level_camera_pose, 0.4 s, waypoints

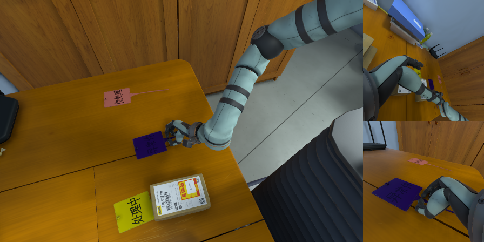R -51 607 316, -59 78 -21, -38 -3 93, 1, tips 16 29 90, 15 47 92, 5 37 57. L 83 334 -127, -15 -1 99, 90 -40 13, 81, tips 13 10 103, 18 -89 104, 3 -89 105. Camera 605, 0 84 54, 100 0 0
R487652329441578479462497593001t500500500i500500500m500500500 L521583218485499599590460513081t500500500i500500500m500500500

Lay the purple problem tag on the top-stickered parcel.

R487651329441578479462497593000t499504499i500496498m500500497 L521584218
